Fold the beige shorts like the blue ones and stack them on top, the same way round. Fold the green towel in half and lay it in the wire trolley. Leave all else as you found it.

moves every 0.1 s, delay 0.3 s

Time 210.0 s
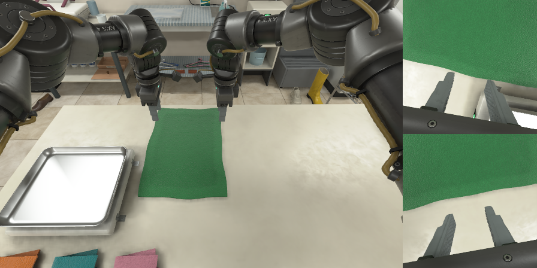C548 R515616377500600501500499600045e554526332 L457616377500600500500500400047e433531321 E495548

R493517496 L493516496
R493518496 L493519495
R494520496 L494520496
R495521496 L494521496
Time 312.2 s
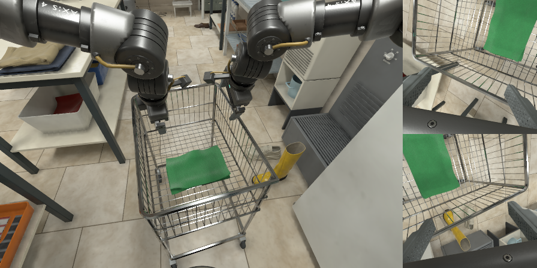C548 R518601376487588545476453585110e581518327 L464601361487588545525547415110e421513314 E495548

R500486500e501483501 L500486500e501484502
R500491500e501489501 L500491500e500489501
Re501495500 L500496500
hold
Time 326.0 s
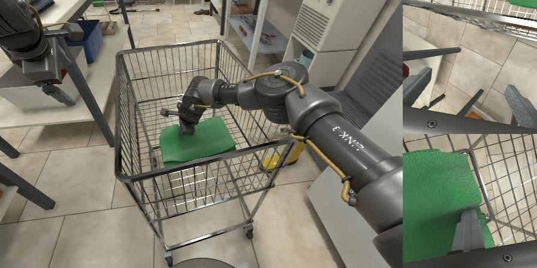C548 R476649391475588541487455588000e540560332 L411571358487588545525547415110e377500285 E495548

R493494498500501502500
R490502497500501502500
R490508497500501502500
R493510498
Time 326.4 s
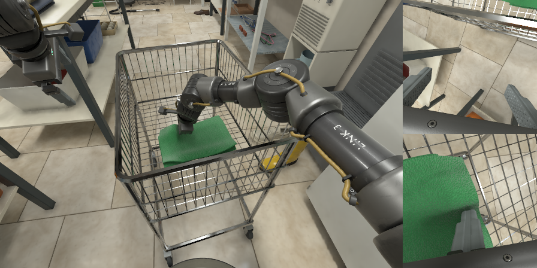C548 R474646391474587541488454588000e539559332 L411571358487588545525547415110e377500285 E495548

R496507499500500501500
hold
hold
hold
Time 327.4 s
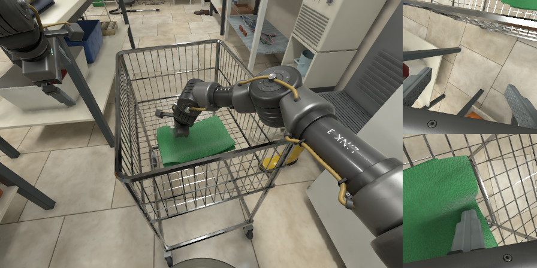C548 R471649389473587542489454588000e538561332 L411571358487588545525547415110e377500285 E495548

R490503497500501502500
R491511497500501502500
R493513498
R496508499500500501500
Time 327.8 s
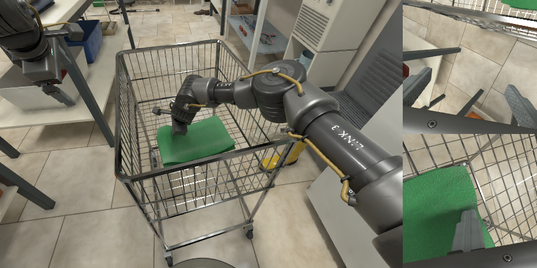C548 R468645388471586542491453588000e538560332 L411571358487588545525547415110e377500285 E495548

R497497499
R498487499500500501500
R495486499
R492493497500501502500
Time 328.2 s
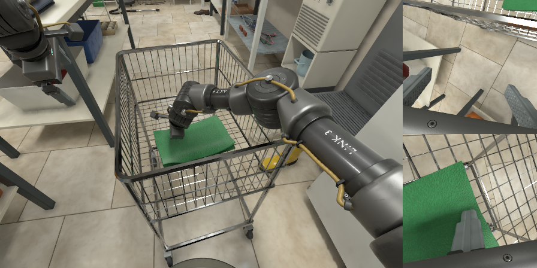C548 R466649387470585542492453588000e536562331 L411571358487588545525547415110e377500285 E495548

R490503497
R491511497500500502500
R493513498500500502500
R495508499
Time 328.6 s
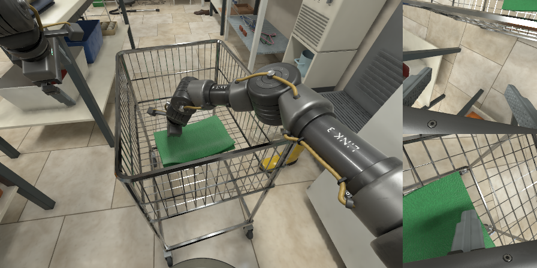C548 R463645387468585543494453588000e535561331 L411571358487588545525547415110e377500285 E495548

R497497499
R497488498500500501500
R495486498
R493492498499501502500
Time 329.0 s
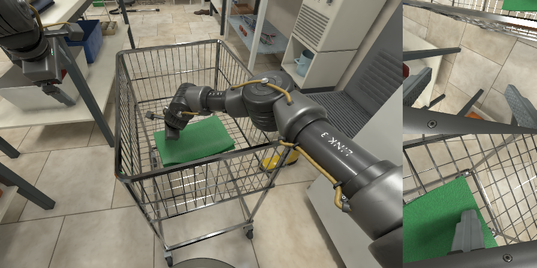C548 R461649386467584543495453588000e534564330 L411571358487588545525547415110e377500285 E495548

R490503497
R491511498500501502500
R493513498
R496509499500500501500
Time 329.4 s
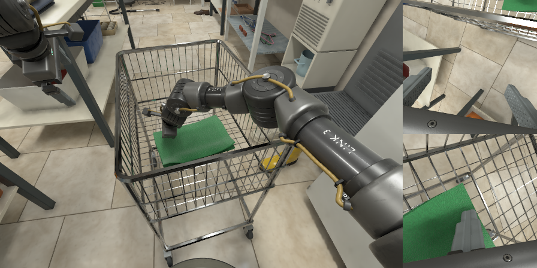C548 R458645385466584542497454589000e533562330 L411571358487588545525547415110e377500285 E495548

hold
R500501500
hold
R500501500
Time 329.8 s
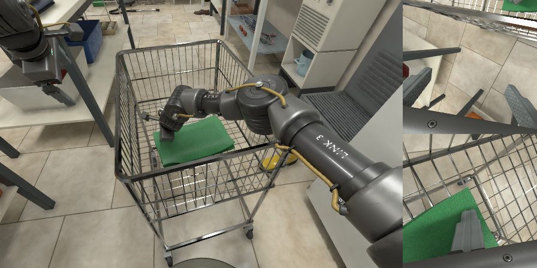C548 R456649385464583543497454589000e531565329 L411571358487588545525547415110e377500285 E495548

hold
R500498500
R501494500
R502487500
R504479500
R507472500500500499513
R511469499501499498500
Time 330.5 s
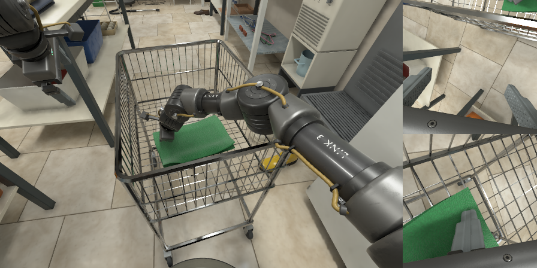C548 R456648385465583542497454589000e532564330 L411571358487588545525547415110e377500285 E495548

R514467499501499497532
R517467498501499496500
R519467498501499495529
R521468497501499495500
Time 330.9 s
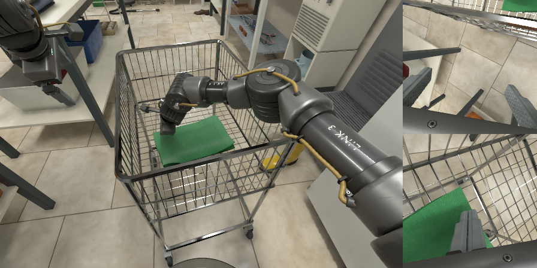C548 R459637384466583543496453588015e537554332 L411571358487588545525547415110e377500285 E495548

R523468498502499494523
R525469497502498493500
R526471497501498492523
R528473497501498491500
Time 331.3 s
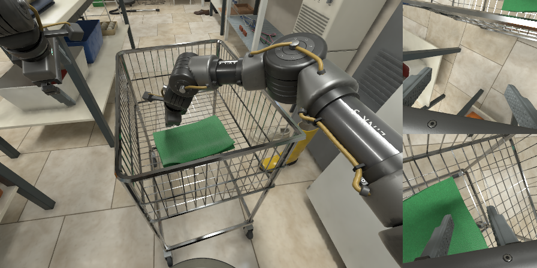C548 R467623384470585544492452587058e543542333 L411571358487588545525547415110e377500285 E495548

R528476497501498491520
R527479496500497491500
R524484497500498492509
R518489498500498494500
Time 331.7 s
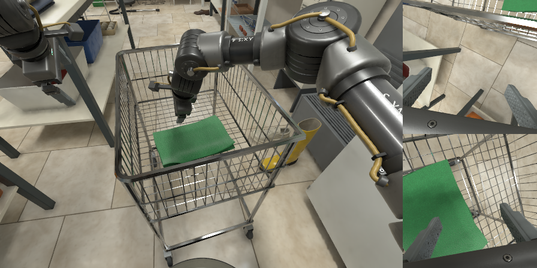C548 R478612382479586546483451585094e549532332 L411571358487588545525547415110e377500285 E495548

R511494499500499496500
hold
R501499500
hold
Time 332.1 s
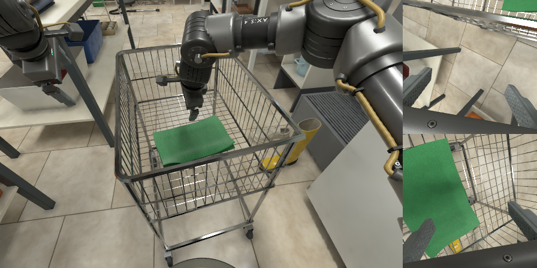C548 R487606381486588545476452585110e552526331 L411571358487588545525547415110e377500285 E495548

hold
R500499500 L500498500
R500496500e499495500 L500495500e500496500
R500491500e499490500 L500491500e500491500
R500485499e499485500 L500486500e500485500
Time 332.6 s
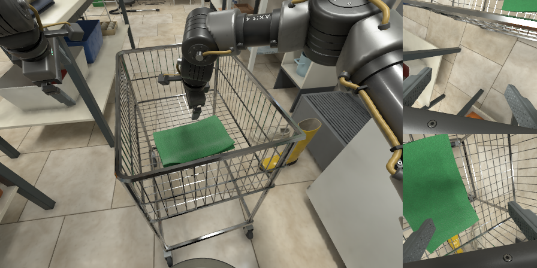C548 R487605381487588545476453585110e552526331 L411571358487588545525547415110e377500285 E495548

R500481499e500482500 L500481499e500481500
R500477500e500478500 L501476499e500478500
R500473500e500475499 L501473500e501476499
R500475500e500477499 L500475500e501477499
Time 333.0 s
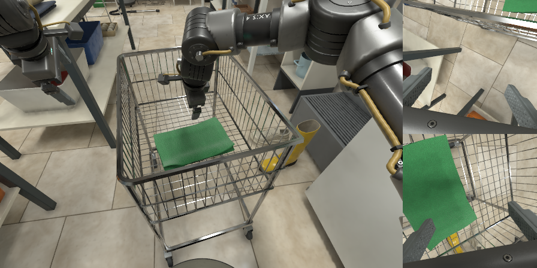C548 R487605381487588545476453585110e551525331 L411570358487588545525547415110e377500285 E495548

R500478500e500479500 L500478500e500479500
R500478500e500478500 L500478500e500478500
R500478500e500478500 L500479500e500478500
R500478499e500479500 L500478500e500478500
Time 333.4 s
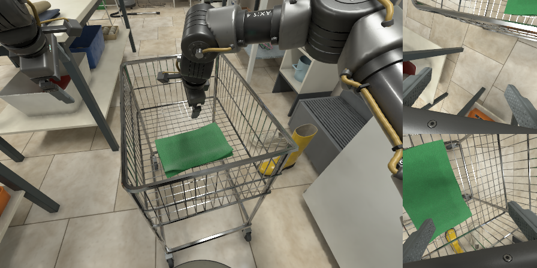C548 R487603381487588545476453585110e551525331 L411569358487588545525547415110e377500285 E495548

R500478500e500478500 L500477500e500478500
R500478500e500478500 L500478500e500478500
R501479500e500479500 L500480499e500479500
R500480500e500480500 L500480499e500480500
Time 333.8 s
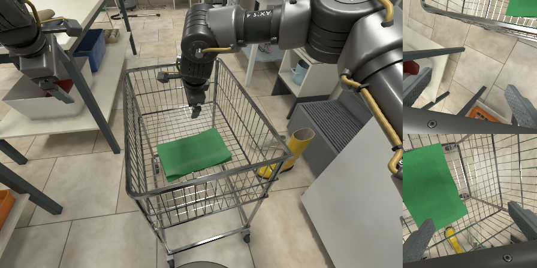C548 R487603381487588545476453585110e551526331 L411569358487588545525547415110e377500285 E495548

R500480500e500480500 L500480500e500480500
R500480500e499480500 L500480500e500480501
R500479500e500479500 L500479500e500479501
R500477500e500478500 L500477500e500478500
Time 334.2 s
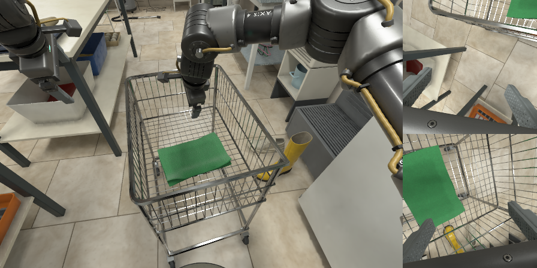C548 R487603381487588545476453585110e552526331 L411569358487588545525547415110e377500285 E495548

R500478499e500478500 L500478500e500478500
R501479499e500479500 L501479500e500479500
R501480500e500479500 L501479500e500479500
R500479500e500479500 L500479500e500479500
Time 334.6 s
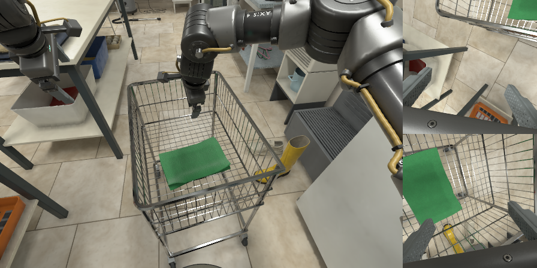C548 R487603381487588545476453585110e551525331 L411569358487588545525547415110e377499285 E495548

R500478500e499479500 L500478500e500478500
R500479500e499479500 L500479499e500479500
R500479500e499479500 L500479499e500479500
R500479500e500479500 L500479500e500479500
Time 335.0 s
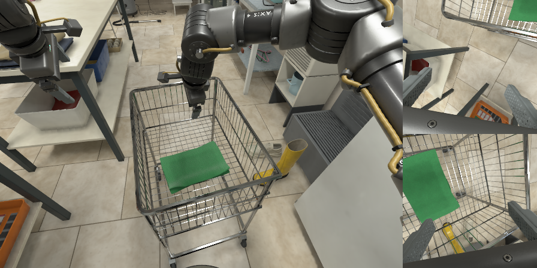C548 R487604381487588545476453585110e552525331 L411569358487588545525547415110e377499285 E495548

R500480500e500480500 L500480500e500480501
R500483500e500482501 L500483500e499481502
R500488500e499486501 L500488500e499485502
R500493500 L500493500e500491501
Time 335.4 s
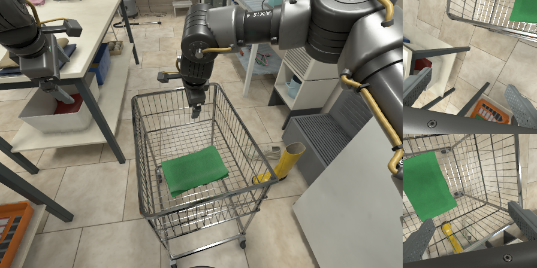C548 R487604381487588545476453585110e551526331 L411569358487588545525547415110e377500285 E495548

hold
hold
hold
hold
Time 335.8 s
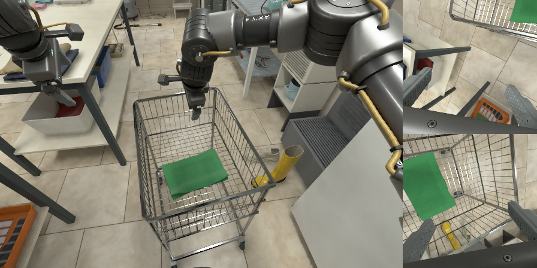C548 R487606381487588545476453585110e551526331 L411571358487588545525547415110e377500285 E495548

hold
hold
hold
hold
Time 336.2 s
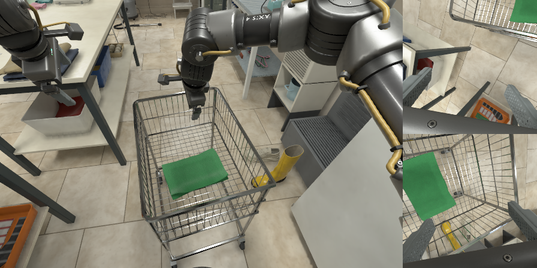C548 R487605381487588545476453585110e551525331 L411571358487588545525547415110e377500285 E495548

hold
hold
hold
hold
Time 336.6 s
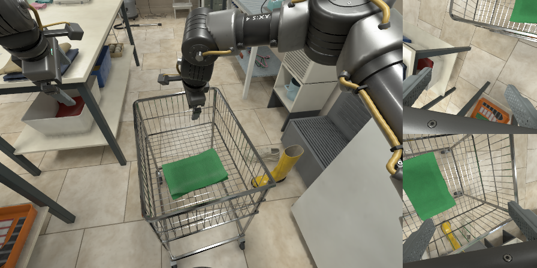C548 R487605381487588545476453585110e551525331 L411571358487588545525547415110e377500285 E495548

done
